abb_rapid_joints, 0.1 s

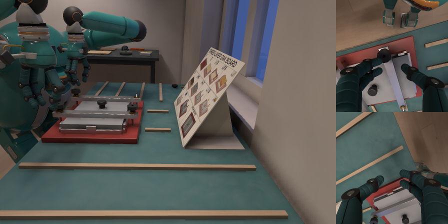R joints 103 96 -53 103 105 -104 -141, 469 -379 983, 0 -1 -100, -100 5 0, 32, tips 0 -25 145, 12 24 146, -12 24 146. L joints 126 32 -62 120 -74 97 -148, 295 -47 948, 1 -1 -100, -7 100 -1, 38, tips 0 27 145, 12 -28 146, -12 -27 147. Torso joints 367. Base. Camera 927 -778 1178, -31 88 -36, 94 34 4
T_ROB_R: MoveAbsJ [102.5,95.8,-53.0,103.2,105.3,-104.5,-141.1], vmax, fine, tool0;
T_ROB_R: g_MoveTo 31.8;
T_ROB_R: Set_thumb [0.0,-25.3,145.5];
T_ROB_R: Set_index [11.5,23.6,146.5];
T_ROB_R: Set_middle [-11.5,23.6,146.2];
T_ROB_L: MoveAbsJ [125.9,31.7,-61.8,120.2,-74.2,97.5,-147.7], vmax, fine, tool0;
T_ROB_L: g_MoveTo 37.7;
T_ROB_L: Set_thumb [0.0,27.3,144.9];
T_ROB_L: Set_index [11.5,-27.7,146.4];
T_ROB_L: Set_middle [-11.5,-27.2,146.7];
Set_torso [366.7];
Set_base [0.0,0.0,0.0];

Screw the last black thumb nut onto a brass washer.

T_ROB_R: g_MoveTo 32.0;
T_ROB_R: Set_thumb [0.0,-24.6,145.5];
T_ROB_R: Set_index [11.5,23.8,146.5];
T_ROB_R: Set_middle [-11.5,23.8,146.2];
T_ROB_L: MoveAbsJ [124.9,42.2,-59.9,123.5,-70.2,98.5,-134.0], vmax, fine, tool0;
T_ROB_L: g_MoveTo 41.4;
T_ROB_L: Set_thumb [0.0,30.3,144.9];
T_ROB_L: Set_index [11.5,-28.7,146.4];
T_ROB_L: Set_middle [-11.5,-29.4,146.9];
Set_base [-0.1,0.0,0.0];
